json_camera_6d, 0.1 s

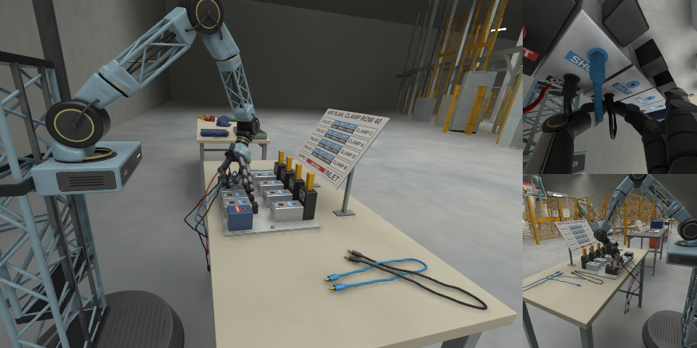R -139 33 1008, -29 91 -30, 87 11 -48, 6, tips 0 -16 174, 30 102 174, 0 13 178, -30 101 174. Base. Camera 1309, 5 -94 -32
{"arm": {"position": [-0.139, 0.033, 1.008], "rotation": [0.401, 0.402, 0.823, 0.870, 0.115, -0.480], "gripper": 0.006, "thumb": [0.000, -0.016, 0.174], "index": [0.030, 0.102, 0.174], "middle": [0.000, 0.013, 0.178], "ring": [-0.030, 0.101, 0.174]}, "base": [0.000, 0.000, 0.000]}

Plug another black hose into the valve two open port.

{"arm": {"position": [-0.139, 0.033, 1.007], "rotation": [0.399, 0.411, 0.820, 0.863, 0.134, -0.487], "gripper": 0.000, "thumb": [0.000, -0.017, 0.173], "index": [0.030, 0.122, 0.160], "middle": [0.000, 0.010, 0.174], "ring": [-0.030, 0.116, 0.163]}, "base": [0.000, 0.000, 0.000]}
